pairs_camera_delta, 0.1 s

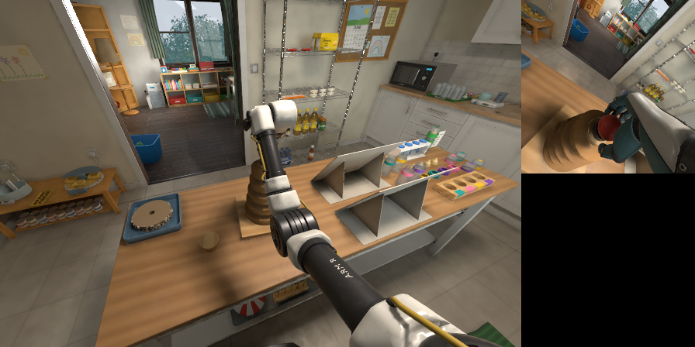R 14 -66 721, -1 80 60, -29 -58 76, 54, tips 8 12 123, 22 81 125, 3 82 126, -12 74 121, -28 80 110. Base. Head -20 36. Camera 706, 0 -80 -60

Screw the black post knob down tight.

position x=-7 y=-26 z=-29 rotation rx=-0.1 ry=+0.8 rz=+0.6 grip=-1 thumb thumb_x=+6 thumb_y=-1 thumb_z=+1 index index_x=-1 index_y=+1 index_z=+0 middle middle_x=+0 middle_y=+1 middle_z=+0 ring ring_x=+0 ring_y=+9 ring_z=+0 little little_x=+0 little_y=+5 little_z=+0 | base forward=+0 left=+0 turn_left=+0.0
